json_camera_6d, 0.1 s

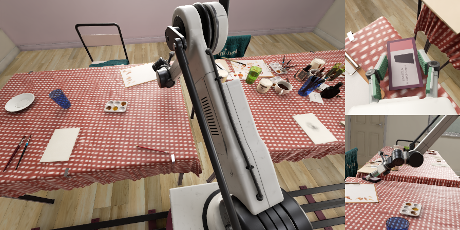R 2 -314 1037, 27 -19 95, 94 27 -21, 65. Camera 670, 0 -60 -80
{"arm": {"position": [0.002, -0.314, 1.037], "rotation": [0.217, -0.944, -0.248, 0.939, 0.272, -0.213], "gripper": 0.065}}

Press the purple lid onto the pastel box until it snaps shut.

{"arm": {"position": [0.002, -0.312, 1.039], "rotation": [0.220, -0.942, -0.252, 0.939, 0.275, -0.208], "gripper": 0.060}}
